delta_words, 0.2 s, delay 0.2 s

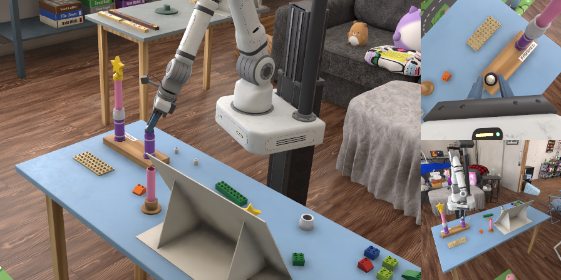R -163 889 1762, -42 91 -1, -3 0 100, 34. Camera 1035, 2 47 88, 100 -5 0

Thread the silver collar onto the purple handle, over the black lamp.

R right 19 up 24 near 7 ccw 1 open 36
